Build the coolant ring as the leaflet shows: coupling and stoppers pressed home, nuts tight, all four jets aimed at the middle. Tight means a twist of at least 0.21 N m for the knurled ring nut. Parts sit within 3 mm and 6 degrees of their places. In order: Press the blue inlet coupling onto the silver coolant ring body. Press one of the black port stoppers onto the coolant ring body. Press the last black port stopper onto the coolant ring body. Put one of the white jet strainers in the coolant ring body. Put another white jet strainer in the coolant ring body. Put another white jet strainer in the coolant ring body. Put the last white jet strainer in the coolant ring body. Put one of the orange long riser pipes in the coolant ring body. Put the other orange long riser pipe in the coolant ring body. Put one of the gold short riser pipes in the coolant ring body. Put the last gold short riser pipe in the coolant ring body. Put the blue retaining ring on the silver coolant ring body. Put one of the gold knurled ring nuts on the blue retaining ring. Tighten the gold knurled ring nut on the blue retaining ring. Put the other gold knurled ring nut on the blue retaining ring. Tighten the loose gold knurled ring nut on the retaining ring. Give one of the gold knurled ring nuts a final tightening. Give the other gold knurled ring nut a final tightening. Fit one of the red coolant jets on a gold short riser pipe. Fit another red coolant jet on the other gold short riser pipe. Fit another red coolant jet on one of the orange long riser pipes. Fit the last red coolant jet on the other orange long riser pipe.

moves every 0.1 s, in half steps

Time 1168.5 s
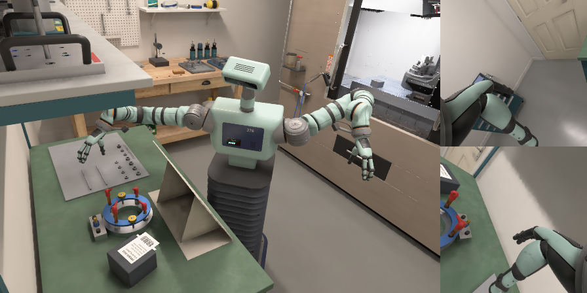C529 R379662506483598491448484416081t513489603i520589604m506589605e403656596 L627642471500600500480500598080t513510603i518411604m503410605e656608561

done
